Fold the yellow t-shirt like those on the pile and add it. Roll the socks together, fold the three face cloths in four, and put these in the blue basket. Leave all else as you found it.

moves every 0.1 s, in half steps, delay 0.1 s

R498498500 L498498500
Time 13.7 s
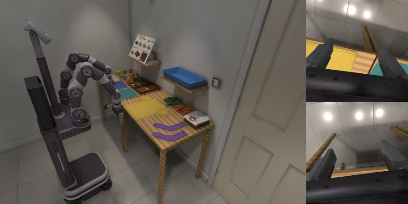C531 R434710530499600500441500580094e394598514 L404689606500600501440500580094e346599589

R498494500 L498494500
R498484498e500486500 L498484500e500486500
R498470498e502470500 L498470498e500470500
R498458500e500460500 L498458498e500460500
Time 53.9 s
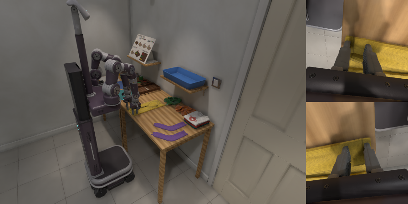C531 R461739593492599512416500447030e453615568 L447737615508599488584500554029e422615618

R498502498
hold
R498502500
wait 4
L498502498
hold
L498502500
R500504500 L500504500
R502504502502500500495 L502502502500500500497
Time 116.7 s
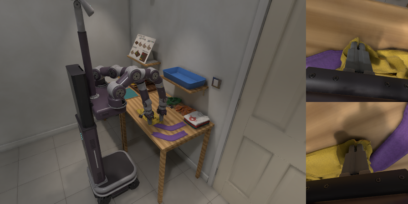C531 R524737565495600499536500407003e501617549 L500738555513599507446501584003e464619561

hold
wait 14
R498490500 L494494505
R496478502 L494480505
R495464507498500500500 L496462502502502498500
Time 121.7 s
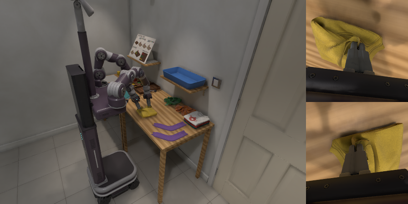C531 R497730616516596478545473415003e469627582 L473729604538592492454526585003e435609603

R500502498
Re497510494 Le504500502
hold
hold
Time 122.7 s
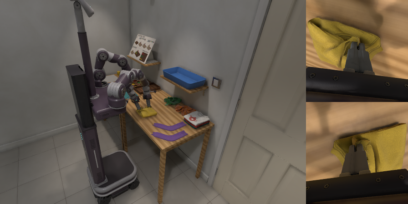C531 R496732617516596477545472415003e468631581 L473730604539592492454527584003e437610604

hold
hold
L500498498
L498498498
R498498500 L492498497
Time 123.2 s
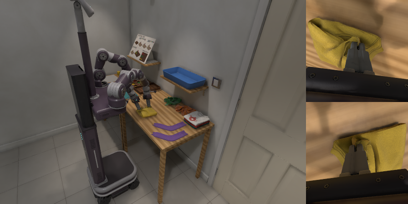C531 R496732616516596477545472415003e468630581 L473730604539592492454527584003e437610604

R496500504 L487498495
R495502507 L485500495
R495504507 L488502499
R496504504 L492502501e509502507
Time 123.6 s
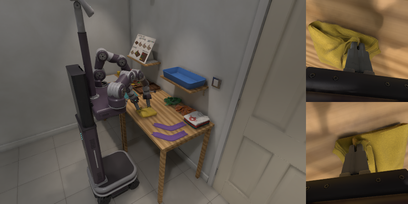C531 R496732618516596477545472415003e468632582 L471731604539592492454527584003e436610604

R498504502 L496502500
hold
hold
hold
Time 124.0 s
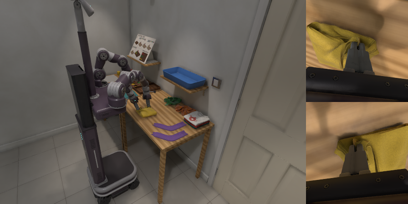C531 R496733619516596477545472415003e467634582 L470731604539592492454527584003e437610605

hold
R491498507500498500520 L493498507502500500519
R482498520504498502523 L485498516504500502523
R475500535513500507500e495500509 L481500528513500507500
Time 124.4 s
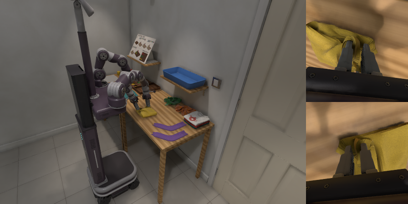C531 R494733620516596478546473415026e467634582 L469731605539592493454526585026e436610605

R474500545521500510503 L478502538521500510503e483498492
R481498534523502512500 L480498540523502514500
R490486519521508512503 L482490540520506516503
R498462500517516512500 L484468540512510519500
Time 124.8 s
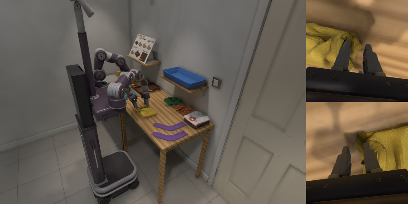C531 R490733628509599491546488412032e466633583 L465731614531595505454511588032e432609605

R503438490511522511500 L486448540506514521500
R506438483509526509500 L492448537504516520500
R510454479507528507500 L497460530504518516500
R510470477503528506500 L502472524503522510500
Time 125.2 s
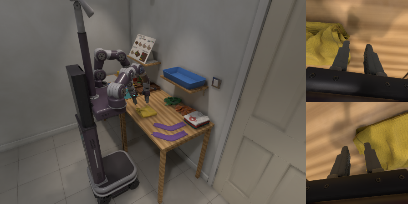C531 R491722626501600500530499405032e469619580 L462722622519598506463501593032e433600609

R510476475500530504503 L504478520501526506503
R507480473500530502500 L506482518500528502500
R507484473500528502500 L506484518500526502500
R507484471500528502500 L508484515502526502500
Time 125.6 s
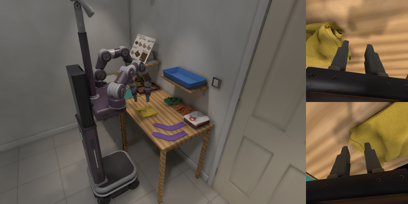C531 R493718621499600501509501400032e472612576 L463718627516599504482499598035e439594616

R507484469498528502500 L508486515502528502500
R507486467500528502500 L508486515500528502500
R509488467500530502500 L507486513500526502500
R509488465500530502500 L507488513500526502500
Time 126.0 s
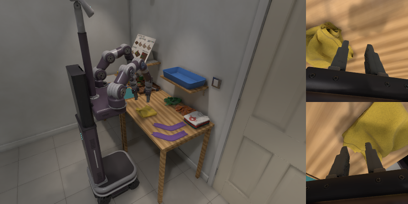C531 R494715615498600502487502401035e473606573 L465715631515599501503499600035e443590622

R506488463500528502500 L507488513500526502500
R506488463500526502500 L505490512500526502500
R506488463500526502500 L505490510500524502500
R508492461500528502500 L507490509500524502500
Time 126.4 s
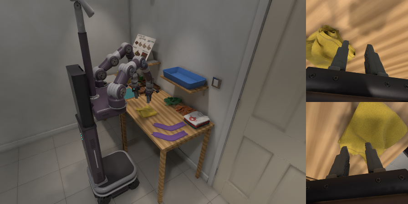C531 R496712608497600503466502406035e475601569 L466713634513599498522498597035e445588625

R508492459500528504500 L509492511500526504500
R508492457500528504500 L507492511500528504500
R508494455498528502500 L505492512502528502500
R507494453500528502500 L507492511502528502500
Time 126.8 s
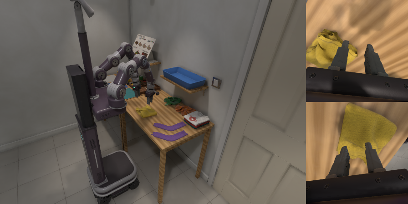C531 R498711599496600505446502416035e478597564 L468711637511599496541499591035e444588626

R507494449500528502503 L507494509500526502500
R509494447500530502500 L509496509500526502500
R509496447500530502500 L509496509500528502500
R509496447500528502500 L509496507500528502500
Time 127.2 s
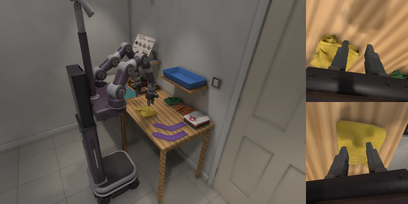C531 R500710588495600506429501430038e480593558 L470710639509600495559499581035e444588627

R507496445498528502500 L509498507502526502503
R506498455498522502500 L507498505502520500500
R503500470500514500500 L504498502500514500500
R500500484500508500500
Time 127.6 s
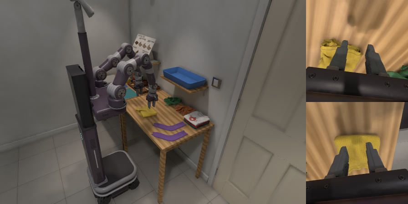C531 R501710578495600507417500444038e483590552 L472710641506600494572499569038e445589627

R499498492 L500498500500502500500
hold
hold
hold
L500498498500500498500
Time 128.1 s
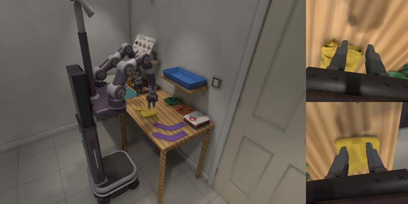C531 R502710577495600507416500446038e483589551 L472710641506600494574500568038e445590627

L504498498500502496500
L512496497501506494500
L520496496503508492500
L526494495503510490500
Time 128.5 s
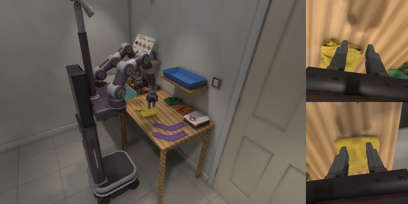C531 R501710577495600507416500446038e483589551 L474710641508599494575498566038e445590627

L532492497505514485500
L538490498506516483500
L540488500510518483500
L541488504514520482500
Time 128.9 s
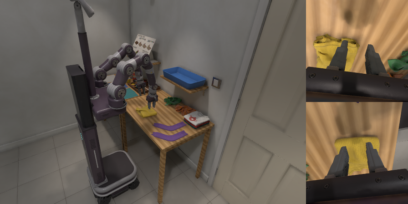C531 R502710577495600507416500446038e483589551 L481708640517598496581488558038e446589626

L539486506517520484500
L539484510519522486500e501500486
L535484513523522488500e500500484
L525486514525522491500
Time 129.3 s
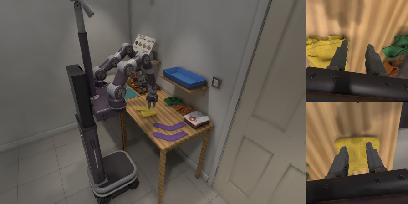C531 R502710577495600507416500446038e483590551 L490706642528596504586473543038e447589623

L518486514528524497500
L509490511526524501500
L501492508527522505500e508498483
L490496503525522512500e511496485
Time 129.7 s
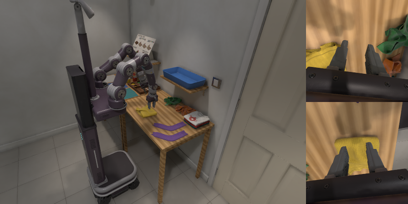C531 R502710577495600507416500446038e482590551 L494703645531593517592466521038e447588619

L483498496520524516500e509498485
L473502487514524521500e507498485
L468504479508524523500e507498485
L467506471503524526500e507500485
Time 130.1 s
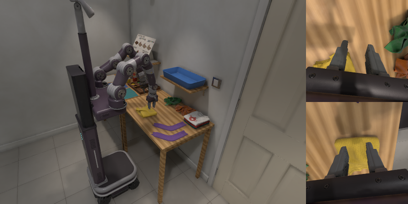C531 R502710577495600507416500446038e483590551 L491703645524593526597475500038e449587616

L466510463498524524500e507502485
L465510455494526523500e507500485
L467510451490526521500e507500487
L473510448486524518500e507502489
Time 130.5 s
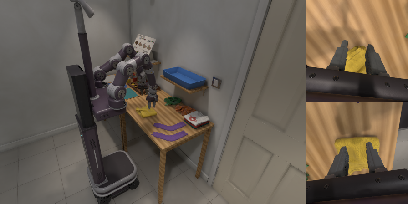C531 R502710577495600507416500446038e483590551 L484705637511597523598493482038e450587612

L477508448483522514500e505502489
L481506450483522512500e503502492
L485504453485520508500e503502492
L488502457486516505500e503500494
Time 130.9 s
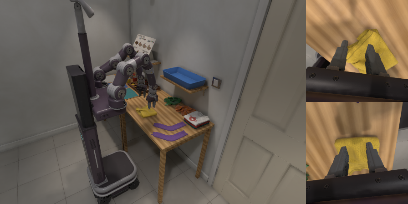C531 R502710577495600507416500446038e483590551 L479707626502599511594501465038e451587610

L490500465488514503500e504500496
L493500475490512501500e502502498
L496500482492506501500e502502500
L497498492496502500500e502502500
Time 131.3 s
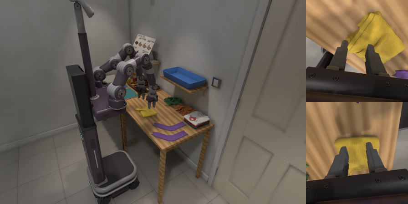C531 R502710577495600507416500446038e483590551 L477708618500600502589501455038e451586608

Le500502502
Le500502502
L500498498e500502500
Le423546474
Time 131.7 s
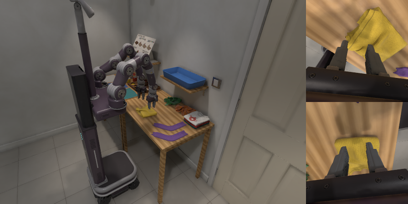C531 R502710577495600507416500446038e483590551 L477708617500600500589500454038e451586608

hold
hold
R498498500500504500500 L502500498500502500500
R496498500502512500500 L505498493500506500500
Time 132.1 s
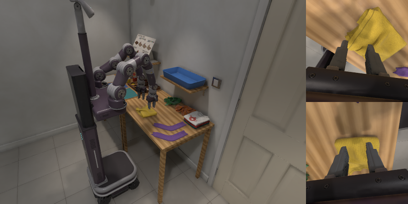C531 R502710577495600507416500446038e483590551 L477708617500600500589500454038e451586608

R492498501502520500500 L511498489500508502500
R488496503502528502500 L517498484500510502500
R488496503504532502500 L520498482500512502500
R488496503504532502503 L520498482500512502503
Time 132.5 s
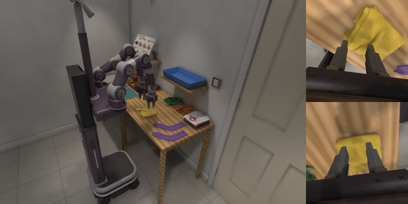C531 R500710577496600509409500459038e482589551 L480708615499600500586501449038e452587606

R488496503502532502500 L521496484500512502500
R488496503502532502504 L519496484500512502500
R486496503504530500500 L519498484500512502500
R486496503504530500500 L521498484500512500500
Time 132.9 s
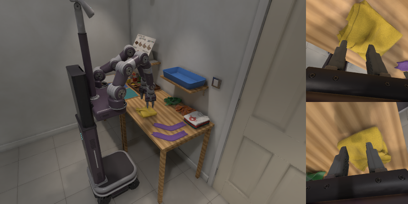C531 R498709578498599512402500483038e480588551 L485707612497600501581503441041e454589603

R488496501504532502500 L520498482500512500500
R488498501504532502500 L520498482500512502500
R488498503502530502500 L521496484500512502503
R488496503502532502500 L519496484500512502500
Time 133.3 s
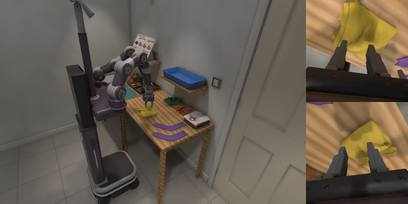C531 R496709579501599515400500507042e478587551 L489707608496600501575504434041e456591600

R488496503504532502503 L519498484498512500500
R488496503504530502500 L521498484498510500500
R488496503504530502500 L521498484500510502500
R488496503504532502500 L519498484500512502500
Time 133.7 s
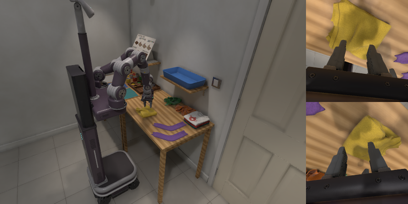C531 R493708580504599517405498530045e475586551 L494707605494600501569505428044e458593598

R490498501502532502500 L518496482500512502503
R488496501502532502500 L521496484500512502500
R488496503504532502500 L521498484500512500500
R488496503504530502503 L519498484500512500500
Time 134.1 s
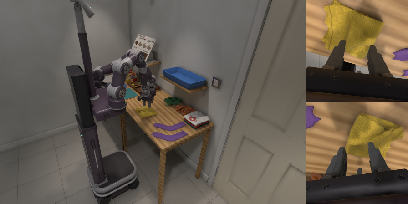C531 R491708580507598518415496553045e473586551 L499706601492600502562507422047e460596595

R488496501502530502500 L519498484500512502500
R488498501502532500503 L519498484500512502500
R488498503504532500500 L521498484500512502503
R488496503504530502500 L521498484500512500500
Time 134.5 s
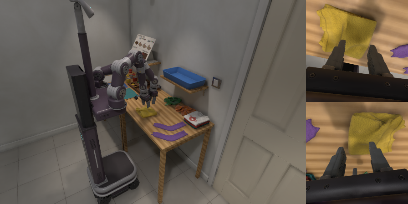C531 R489707581511598518430495572050e470585551 L503706598491600503554508416047e461599592

R488496501504530502500 L520498482500512500500
R488498501502530502500 L519496484500510502500
R490498501502524502500 L513498489500508502500
R492498501502516500500 L509498493500506500500
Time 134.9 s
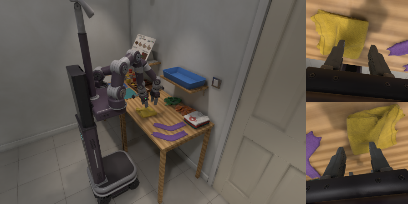C531 R487707581514597517449492586050e467585552 L508706594490599504547509412050e463602590

hold
hold
hold
hold
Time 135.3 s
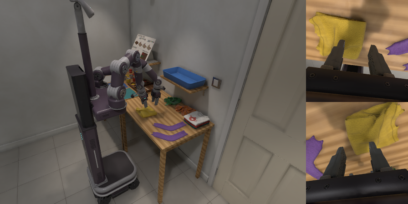C531 R486707582515597517455491589050e465585552 L510706593490599505544509411050e464603589

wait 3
L498498500
hold
hold
R498502500 L498502500
R498516500e504516504 L498516500e500518502
R498532500e504534502 L498532500e500534502
R498544498e502546500 L498544500e502544502
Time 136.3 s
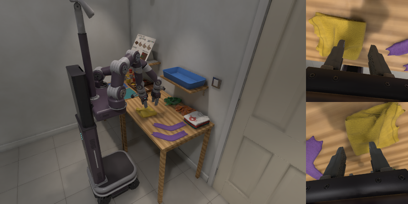C531 R486709582515597517455491589050e466587552 L510708593490599505544509411050e464605589

R498546498500500500500e502548500 L498546500e502544502
R498542500e502544500 L498542498e502542500
R498534500e502538500 L498534498e500538500
R498534500e502536500 L498532500e498538502
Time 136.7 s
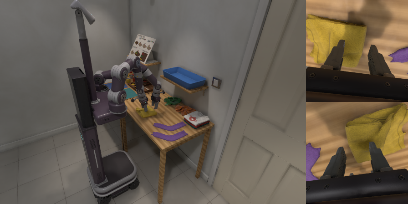C531 R486719582515597517455491589050e466597552 L509718593490599505544509411050e464614589

R498534498e502536500 L498532500e498538502
R498524498e502526500 L498524500e496530500
Re502510500
hold
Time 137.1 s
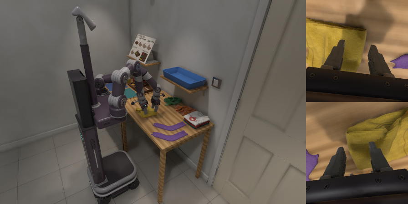C531 R486726582515597517455491589050e466604552 L509725593490599505544509411050e464622589

hold
hold
hold
hold
R498498502
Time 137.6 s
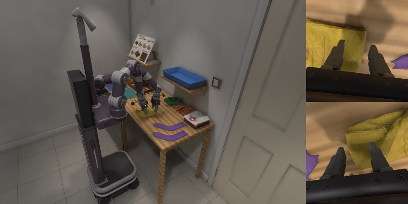C531 R486726581515597517455491589050e466604552 L509725593490599505544509411050e464622589

R497498506502500502500
R495500511506498503500
R493500513506498503500
R491498511506498503500
